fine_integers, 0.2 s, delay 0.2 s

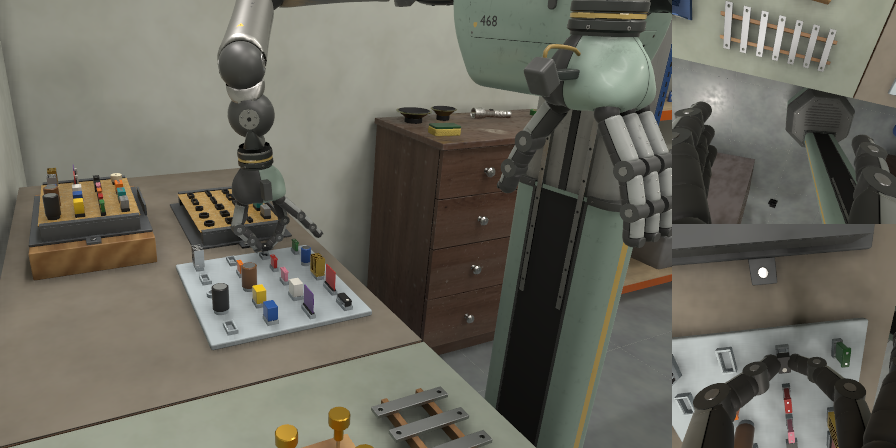R 454 -235 30, -8 1 -100, -99 15 8, 5, tips 0 -12 144, 23 97 134, 0 11 146, -23 98 133. L 399 312 272, 0 1 -100, 0 -100 -1, 126, tips 0 76 145, 23 -74 147, 0 -74 147, -23 -74 147. Base. Camera 860 598 433, -52 -77 -37, -84 55 3
45433,-23531,2962,20127,-23438,-873,523,0,-1227,14386,2303,9740,13360,0,1066,14552,-2303,9777,13327,39941,31240,27227,-31337,3,53,12610,0,7574,14486,2303,-7408,14653,0,-7408,14653,-2303,-7408,14653,0,0,0

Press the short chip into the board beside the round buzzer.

44539,-28152,6659,20122,-23439,-862,0,0,1553,12667,2303,8932,13952,0,-3034,11552,-2303,8930,13942,39914,31240,27238,-31330,3,49,12610,0,7576,14485,2303,-7409,14653,0,-7409,14653,-2303,-7409,14653,5,-12,-2
